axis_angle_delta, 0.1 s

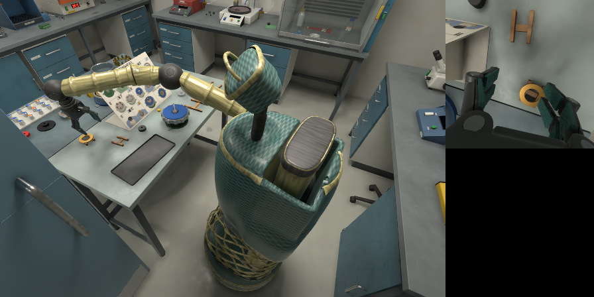R 860 247 105, 1 -19 -98, -9 98 -19, 83. Base. Camera -162 536 837, 38 -56 -74, -82 -57 2

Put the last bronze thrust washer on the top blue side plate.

position: 2.9 2.6 -2.0; rotation: 0.86 -0.04 -0.51 7.8
base: 0.0 0.0 0.0
